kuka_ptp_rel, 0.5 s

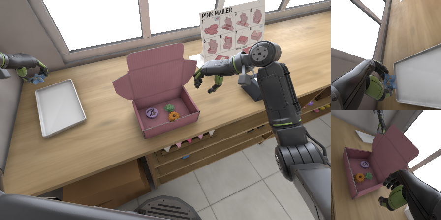R joints 47 18 -24 87 64 -87 -34, 542 -75 946, 5 13 -99, 35 93 14, 34, tips 15 23 124, 21 72 125, 4 71 125, -12 71 122, -28 74 109. L joints 49 54 -5 42 66 -71 -69, 540 642 912, 14 22 -96, -90 44 -3, 34, tips 15 -21 124, 23 -78 125, 7 -62 125, -11 -44 56, -22 -42 51. Torso joints 412. Base. Head 8 53. Camera 97 13 1373, 59 8 -80, 14 -99 0

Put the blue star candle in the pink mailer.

R: GRIP(34.1)
L: PTP_REL {A1 0.41, A2 0.54, A3 0.00, A4 1.15, A5 -0.19, A6 -1.13, A7 1.01}
L: GRIP(18.9)
